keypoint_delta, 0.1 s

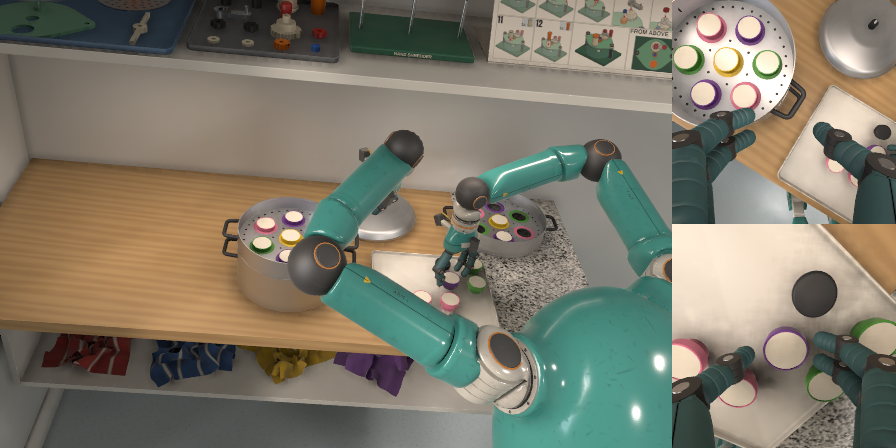R 376 1057 1211, 1 100 1, 76 -1 64, 54, tips 0 -36 145, 12 35 147, -12 35 147. L 139 858 1154, -20 91 37, 88 0 48, 53, tips 0 36 145, 12 -34 146, -12 -34 147. Base. Camera 1097, 6 61 79, 100 -10 0

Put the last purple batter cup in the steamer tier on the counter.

R500504500496499497503499503t500500500i500501500m500500500 L500500500504500502496500498t500500500i500500500m500500500 B500500500
